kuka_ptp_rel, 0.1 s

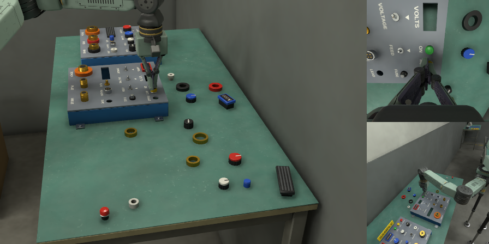R joints -57 101 86 100 78 92 64, 731 54 83, 0 0 -100, 95 -31 0, 0. Torso joints 619. Base. Camera 220 -1000 664, 43 74 -52, 87 -50 1

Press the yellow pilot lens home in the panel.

PTP_REL {A1 0.04, A2 -0.19, A3 0.25, A4 0.03, A5 0.22, A6 -0.20, A7 -0.01}
